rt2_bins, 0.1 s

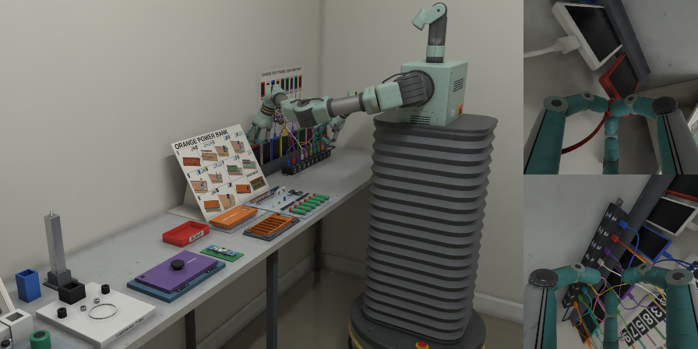R 529 -104 175, 67 1 -74, 74 0 67, 30, tips 0 -23 133, 20 12 133, -20 12 133. L 726 125 169, 41 -1 -91, -91 -1 -41, 7, tips 0 8 130, 11 -6 133, -12 -6 133. Base. Camera -471 1924 679, 52 -80 -29, -84 -54 0

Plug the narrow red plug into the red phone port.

0 128 128 128 128 128 128 201 128 128 128 128 128 128 128 128 128 128 128 125 128 128 128 244 128 128 128 128 128 128 128 128 128 128 128 128
